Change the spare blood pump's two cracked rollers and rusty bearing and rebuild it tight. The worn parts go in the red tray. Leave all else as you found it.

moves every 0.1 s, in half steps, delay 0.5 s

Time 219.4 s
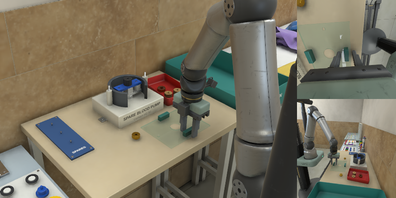C531 R535669487500600500568500427024e551546426

R500482500
R500462500
R498440502
R495422505
R488410508500502500500
R479406514
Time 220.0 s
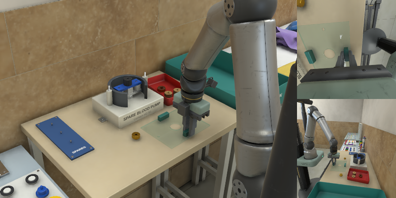C531 R535669487500600500568500426013e551546426

R463410525
R449418535
R435436543
R428454549502502500500
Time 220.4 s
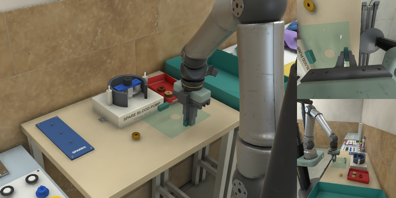C531 R535654488500600500568500426013e555542416

R420472556
R416486557e464522562
R416498555
R425504551
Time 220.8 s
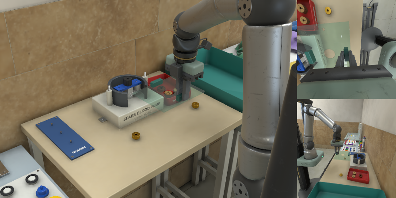C531 R525635494500600499567499426013e553543417

R437512543
R453516532
R474522518
R493524505
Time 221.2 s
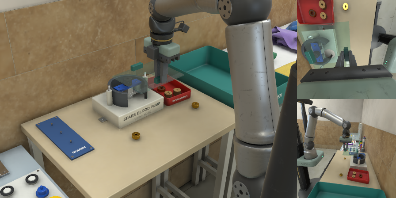C531 R510630504501600500567499425013e546546426

R502516500
R502506498
R500500500
hold
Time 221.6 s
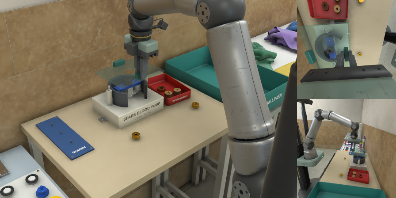C531 R495633514501600500566499425013e537553438

hold
hold
R500502500500502500500
R500506500
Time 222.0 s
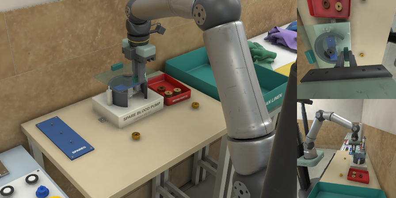C531 R495636514500600500567500425013e537553438

R500508500
R500508500
R500510500
R500510500
R500510500
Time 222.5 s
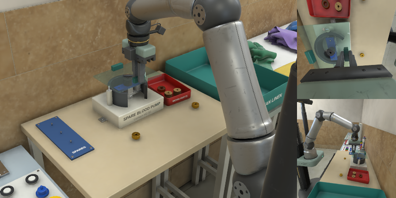C531 R495636514501600500566499425013e537554439

R500510500
R500510500
R500510500
R500510500
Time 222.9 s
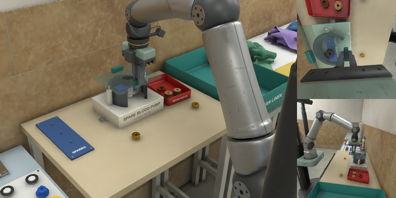C531 R495639515501600500566499425013e537554439

R500510500
R500510500
R500508500
hold
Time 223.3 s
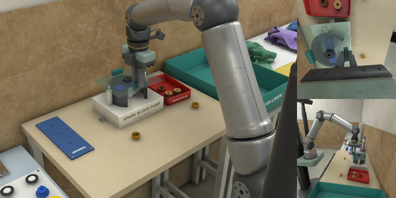C531 R495641515501600500566499425013e536554440

R500500500500500500500
hold
hold
hold
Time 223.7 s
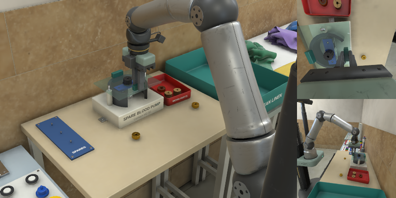C531 R495643515500600500566500425013e536555440

hold
hold
R500500500500500500510
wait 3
R500498500
R500482500
R500462498
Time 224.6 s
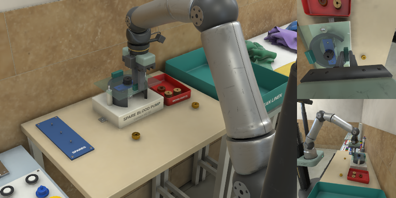C531 R495643515500600500566500425023e536555440

R500458492500486500500
R499464482500468500525
R498476459500444500500
R497488438500424500500
R496498426500410500500
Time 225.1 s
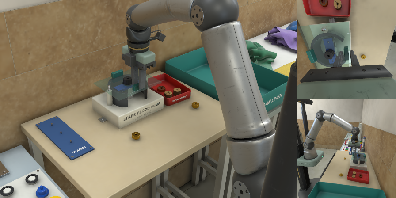C531 R495640514500600500566500425023e537554440

R496508424500404500500
R496522426500402500500
R497536432498402500500
R496552444498402500500
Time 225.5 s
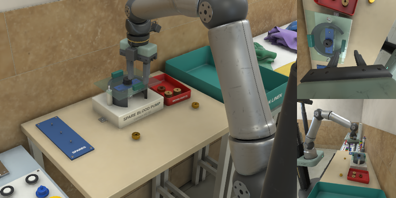C531 R494633506500600500590500457048e541550432

R498564459500404500500
R499568473500410500500
R499566484500422500500
R500552492500452500500
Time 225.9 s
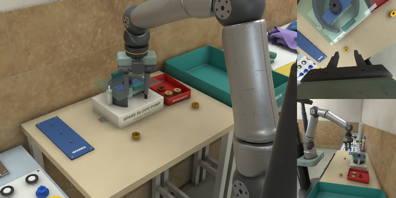C531 R493638489500600500595500530048e546545424

R501532496
R500516500500498500500
R500508500
hold
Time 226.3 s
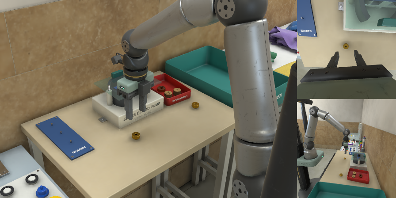C531 R493653483500600500555500583048e545546426

hold
hold
R502516500500500500494
R502532500
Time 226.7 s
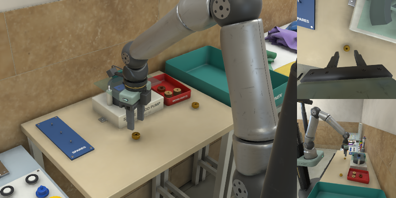C531 R493658482500600500549500587048e544547429

R500542500
R500544500
R500540500
R500528500
R500514500
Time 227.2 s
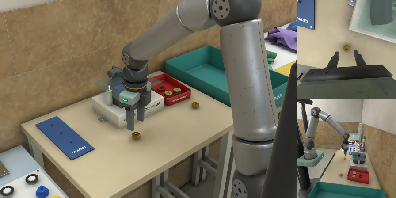C531 R493659482500600500549500587042e544548429

R500506500
hold
hold
R500500500500500500460
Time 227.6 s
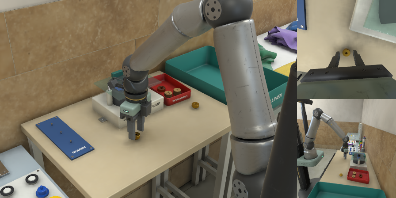C531 R493669482500600500549500587042e541551435

R500500500500500500460
R500500500500500500466
hold
hold
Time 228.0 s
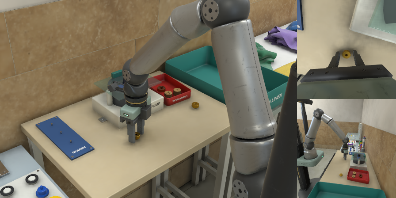C531 R493670482500600500549500587042e541551435

hold
R500480500
R500460500500494500500
R500438502500464500500
R495422505500430500500
R491410513500410500500
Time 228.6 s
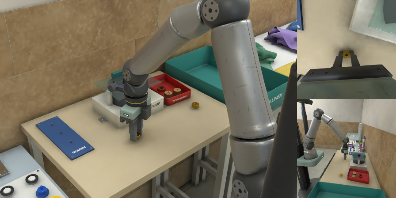C531 R493670482500600500549500587024e541551435

R483406523500400500500
R473410538498396500500
R462420550500396500500
R451438566500396500500e492528562
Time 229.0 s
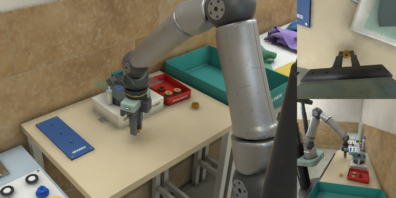C531 R493660483500600500531500595024e545547430

R443456575500396500500
R442478579500400500500
R443492573500408502500
R454508559500424502500
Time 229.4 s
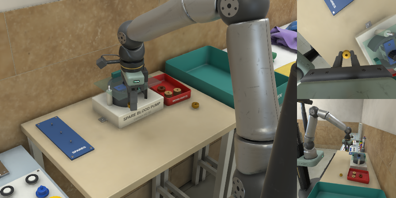C531 R488639489500600500457500590024e547548431

R467520543502442500500
R484524521502468500500
R495526507
R500518500
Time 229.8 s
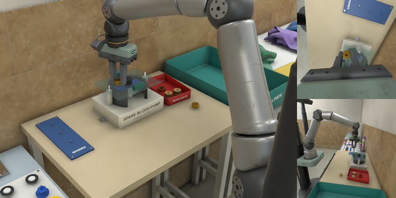C531 R476631505501600500406501534024e542559449

R500508500500500500500
hold
hold
R500500500
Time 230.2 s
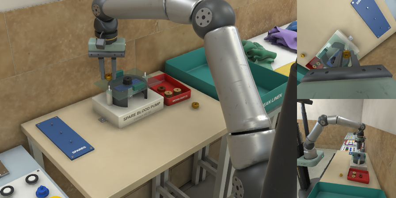C531 R470634513500600500400500499024e539564456

hold
hold
R500504500
R500508500
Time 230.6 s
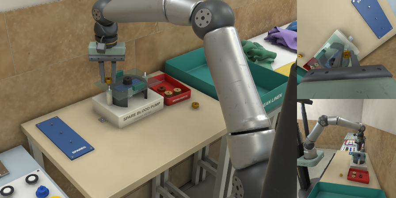C531 R470637513500600500400500499024e539565456

R500510500
R500510500
R500510500
R500512500
R500512500
R500510500
R500510500
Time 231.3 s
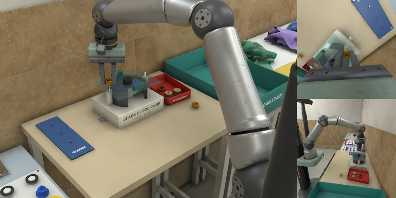C531 R470638513500600500400500499024e539565456

R500510500
R500508498
R500500500
hold
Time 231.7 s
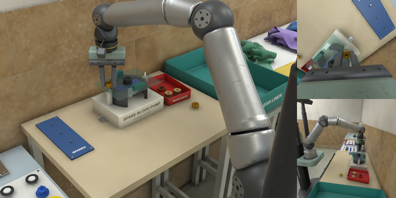C531 R470641513500600500400500499024e539566457

hold
hold
hold
hold
R500500498500546500500
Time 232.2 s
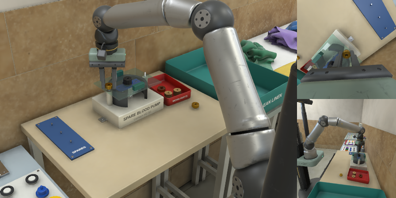C531 R470642513500600500400500499024e539566457

R500500498500592500500
R500500500500608500500
R500500500500610500500
R498500500500608500500
R498500500500608500500
R498500500500608500500
R498500500500608500500
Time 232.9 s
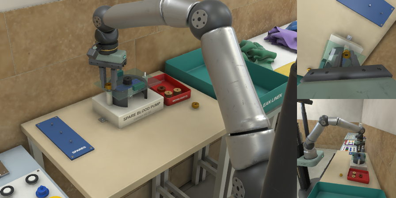C531 R470642513500600500414500552024e536564454

R498500500500608500500
R498500500500608500500
R498500502500608500500
R498500502500610500500
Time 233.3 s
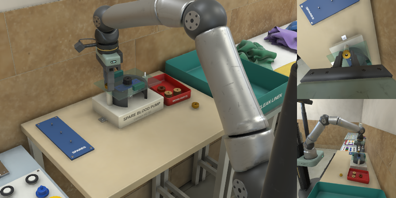C531 R470642513500600500471500596024e533563451

R498500502500610500500
R498500502500608500500
R500500502500608500500
R500500502500608500500
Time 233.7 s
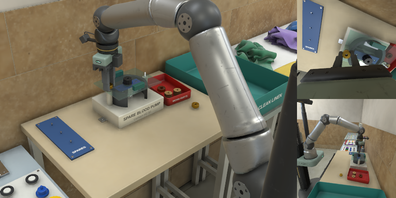C531 R470642513500600500559500581024e528562447

R500500502500608500500
R500500502500610500500
R500500502500608500500
R500500502500608500500
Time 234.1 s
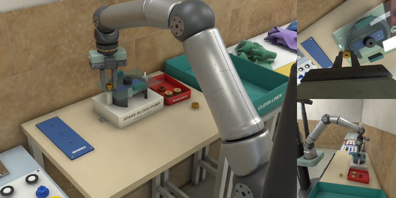C531 R470642513500600500599500510024e524562443

R502500502498610500500
R502502502500610500500
R502502500500608500500
R502502500500600498500
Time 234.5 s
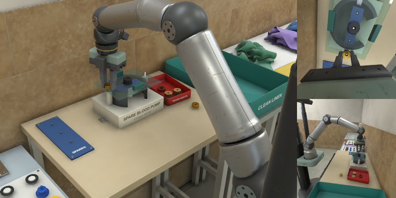C531 R470642513500600500575500433024e520562440

R502500500500562498500
R502500500500522500500
hold
hold
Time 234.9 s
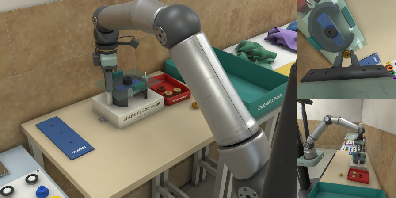C531 R470642513499600500500500400024e516563437

R502502500500498500511
hold
R500500500
hold
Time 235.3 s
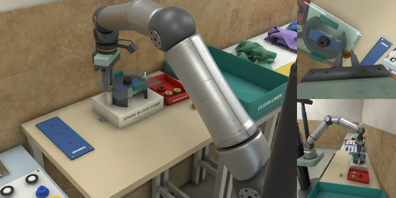C531 R470642513500600500472500404024e514563436

R498500500500476500500
R500500500500436500500
R500500500500408500500
R500500500500398500500
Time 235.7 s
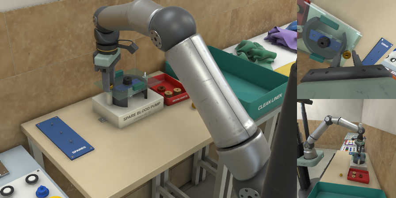C531 R470643513500600500473500404035e514563436

R500500500500398500500
R500500500500398500500
R500500500500398500500
R500500500500398500500
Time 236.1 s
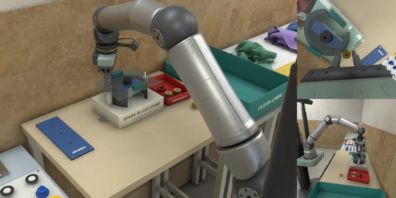C531 R470643513500600500515500401035e516563438

R500500500500398500500
R500500500500398500500e523500519
R500500500500398500500
R502498500500398500500
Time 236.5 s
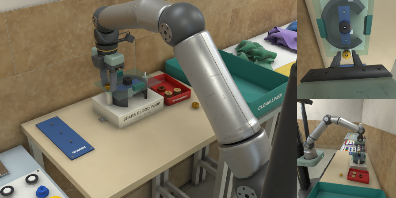C531 R470643513500600500581500441035e520562441

R500500498500398500500
R500500498498398500500
R500500500500398500500
R500500500500398500500
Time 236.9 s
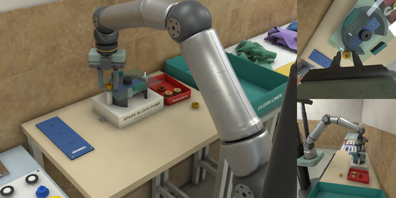C531 R470643513500600500599500515035e525562444

R500500500500398500500
R500502500500398500500
R500500500500398500500
R500500500500398500500
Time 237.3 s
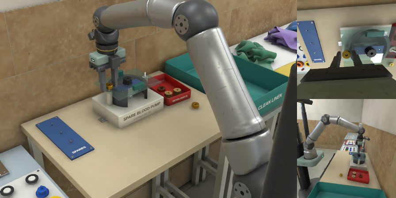C531 R470643513500600500559500581035e529562447

R500500500500398500500
R500500500500398500500
R500500500500398500500
R500500500500398500500
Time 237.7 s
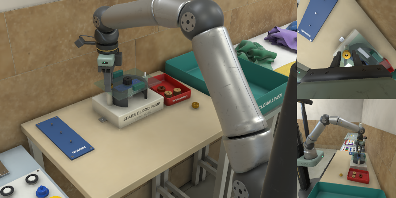C531 R470642513500600500485500599035e532563450

R500500500500420500500
R500502500500462500500
hold
hold
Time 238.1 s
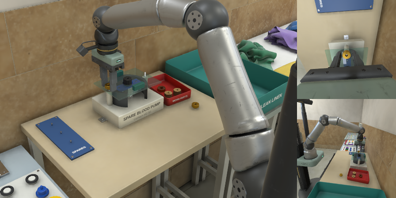C531 R470642513500600500426500567035e535564453

R500498500500502500465
hold
hold
hold
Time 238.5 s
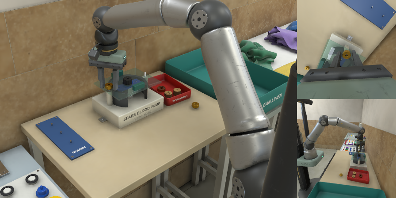C531 R470643513500600500404500526035e537565455

R500500500500524500500
R500500500500564500500
R500500500500592500500
R500500500500602500500
R500500500500602500500
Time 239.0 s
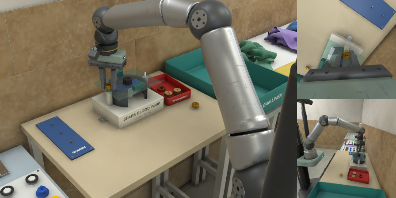C531 R470643513500600500404500527024e537565455

R500500500500602500500
R500500500500602500500
R500500500500602500500
R500500500500602500500
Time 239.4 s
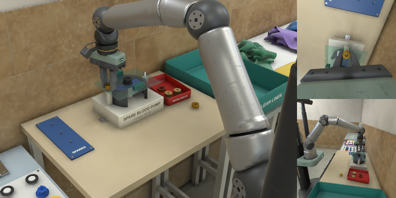C531 R470643513500600500430500571024e534564452

R500500500500604500500
R500500500500602500500
R500500500500602500500
R500500500500602498500
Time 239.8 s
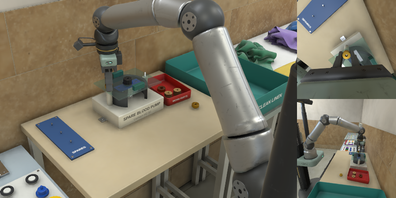C531 R470643513500600500501500600024e530563449

R500500500500602498500e487498491
R500500500500602500500
R500500500500602500500
R500500500500602498500
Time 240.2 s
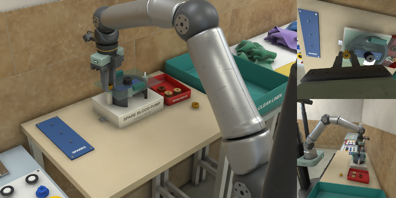C531 R470643513500600500571500570024e527562446

R500500500500602500500
R500500500500602500500
R500500500500602498500
R500500500500602500500
